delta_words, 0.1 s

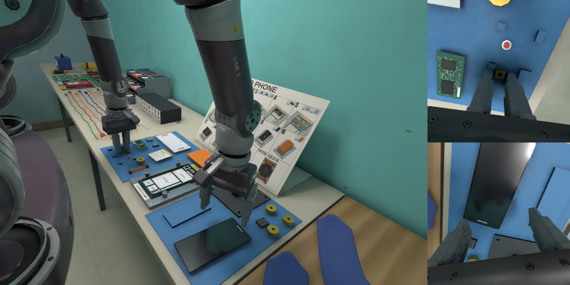R 52 358 379, 0 100 0, -89 0 45, 86. L -289 408 703, 0 100 0, -75 0 -66, 21. Base. Camera 421, 3 46 89, 100 -8 0

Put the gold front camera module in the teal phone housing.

R right 0 L right 0 close 12 B500500500
